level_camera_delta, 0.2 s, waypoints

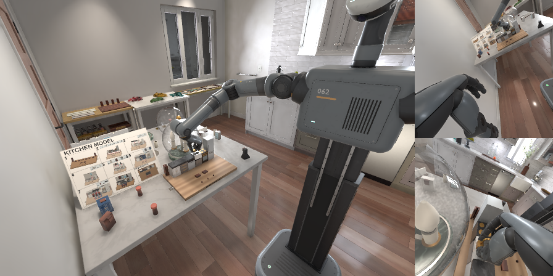R -107 549 922, -14 98 14, 93 8 35, 1, tips 17 34 123, 25 59 124, 6 45 63, -14 43 56. L 428 322 40, -1 100 -1, 91 1 -42, 73, tips 17 -2 123, 28 -91 124, 6 -91 124, -13 -40 67. Base. Camera 1524, -2 45 89, 100 5 0

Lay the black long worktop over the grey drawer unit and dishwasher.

R501505500500500500499t502507498i499491497m500500501r500500500 L500500500500500500501t500501500i500500500m500500500r500500500 B500500500
